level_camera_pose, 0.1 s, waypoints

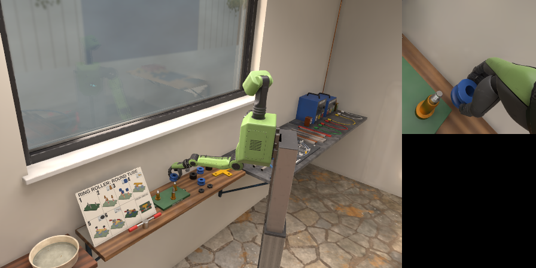R -131 1158 1909, -18 97 14, -89 -23 40, 37, tips 15 20 124, 24 75 125, 6 70 125, -10 43 55. Base. Camera 1243, 2 40 92, 100 -5 0
R467790727482597514411477540037t500500500i500500500m500500500r500500500 B500500500

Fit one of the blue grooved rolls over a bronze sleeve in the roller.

R456783707479597513409476535021t501512498i499491499m500498499r500499501
